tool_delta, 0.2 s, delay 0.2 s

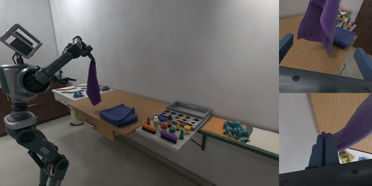R -438 83 1408, 41 79 46, -50 62 -61, 3. L -712 308 1486, 97 10 -24, -24 1 -97, 110. Base. Camera 1403, 0 29 96, 100 1 0

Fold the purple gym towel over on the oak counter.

R500500500500500500498 L500500500 B500500500
